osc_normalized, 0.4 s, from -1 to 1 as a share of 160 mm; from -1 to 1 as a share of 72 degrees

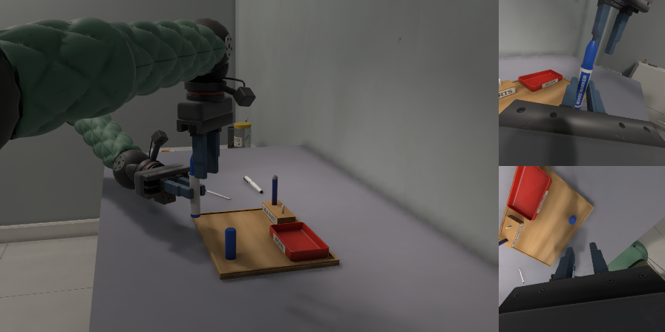R 810 -127 177, 0 0 -100, -66 -75 0, 30. L 801 -44 111, 49 -87 0, -87 -49 0, 18. Camera 645 -962 411, 27 93 -26, 96 -28 1

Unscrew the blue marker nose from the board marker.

[-0.040, 0.372, 0.106, -0.006, -0.008, -0.552, 0.46, 0.000, 0.000, 0.000, 0.000, 0.000, 0.000, 1.00]
